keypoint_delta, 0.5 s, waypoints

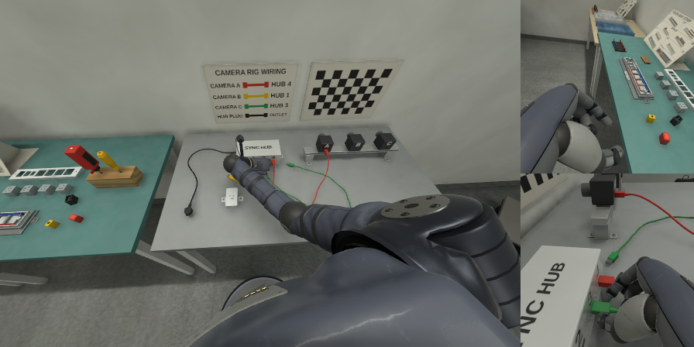R 14 649 553, 8 78 63, 100 -3 -9, 3, tips 11 37 123, 16 64 126, 7 45 63, -10 43 56, -22 42 51. L -635 439 24, -16 68 71, 98 0 21, 16, tips 15 -25 124, 15 -69 126, 6 -43 74, -10 -41 66, -21 -39 60. Base. Head -27 53. Camera 693, 0 80 60, 100 0 0

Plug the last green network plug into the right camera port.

R500501499488499502511499500t503490501i500505500m500498508r500499506l501498504 L500500500496500499505500501t500500500i500500500m500500499r500500500l500500500 E500500
